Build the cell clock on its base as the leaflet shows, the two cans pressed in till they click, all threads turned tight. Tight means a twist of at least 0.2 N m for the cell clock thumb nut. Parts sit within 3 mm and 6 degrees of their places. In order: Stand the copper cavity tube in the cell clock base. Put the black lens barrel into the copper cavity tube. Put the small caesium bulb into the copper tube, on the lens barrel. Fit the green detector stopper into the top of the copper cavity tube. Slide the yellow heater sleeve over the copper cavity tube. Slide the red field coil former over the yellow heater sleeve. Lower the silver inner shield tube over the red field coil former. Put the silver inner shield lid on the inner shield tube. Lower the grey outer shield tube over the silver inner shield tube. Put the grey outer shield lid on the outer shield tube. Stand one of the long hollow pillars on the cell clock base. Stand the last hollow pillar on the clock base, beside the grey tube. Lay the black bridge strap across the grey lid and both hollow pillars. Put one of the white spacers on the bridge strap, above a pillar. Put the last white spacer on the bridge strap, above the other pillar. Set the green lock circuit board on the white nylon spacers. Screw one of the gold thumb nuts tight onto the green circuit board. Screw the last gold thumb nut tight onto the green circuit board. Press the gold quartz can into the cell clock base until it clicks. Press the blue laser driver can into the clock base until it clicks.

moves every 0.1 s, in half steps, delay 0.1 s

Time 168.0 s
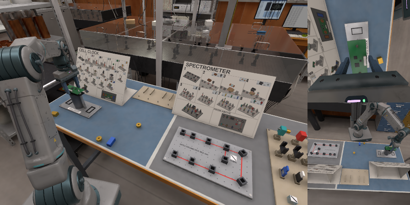C538 R382616424500600500455500410057e406540341

R500492500
R500478500
R504460497500498500500
R511450485500490500500
R524456469500478500500
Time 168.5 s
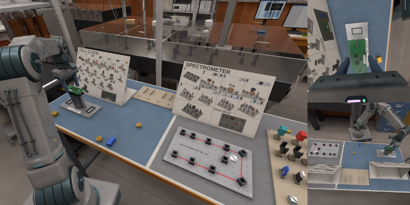C538 R383610424500600500457500410057e408538339

R541478446500460500500
R552498432500446500500
R556516425500440500500
R552526427500436500485
R551532429498436499500
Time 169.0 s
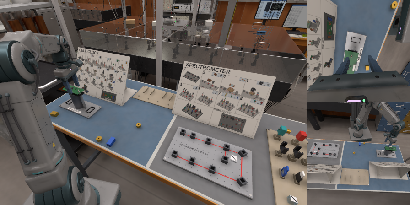C538 R394608409500600500496500400057e416531323

R552534432498436499500
R550536433500436500500
R549538435500434500500
R549540435500434500500
R549542435498436499500
